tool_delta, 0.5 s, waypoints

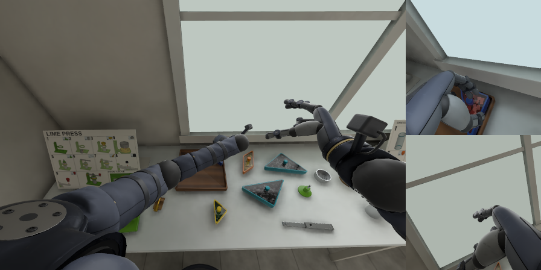R 203 249 317, -60 45 66, 59 -30 75, 96, tips 15 -12 123, 24 105 124, 6 106 125, -10 40 67, -21 39 60. L 111 625 551, 16 95 26, 75 6 -66, 35, tips 15 -22 124, 24 -72 126, 7 -72 125, -10 -40 66, -21 -39 59. Base. Camera 1595, 0 69 72, 100 0 0

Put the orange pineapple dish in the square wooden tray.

R500500500t500500500i499500500m500500500r500500500l499500500 L539566493480506562499t500500500i500500499m500499500r500500500l500500500 B500500500
